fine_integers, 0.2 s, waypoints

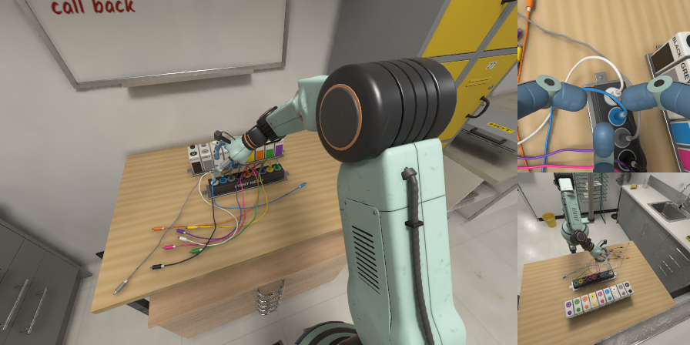R 574 156 191, 30 66 -68, 83 -54 -15, 30, tips 0 -23 132, 20 12 133, -19 11 132. Base. Camera 49 184 647, 68 -23 -70, -32 -95 0
57367,15630,19082,-22328,-11203,-8470,2990,0,-2289,13231,2026,1217,13285,-1927,1129,13247,0,0,0

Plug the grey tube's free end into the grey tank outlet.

54703,19731,18718,-20287,-16050,-8268,2988,0,-2281,13231,2005,1195,13291,-1946,1149,13261,5,3,2
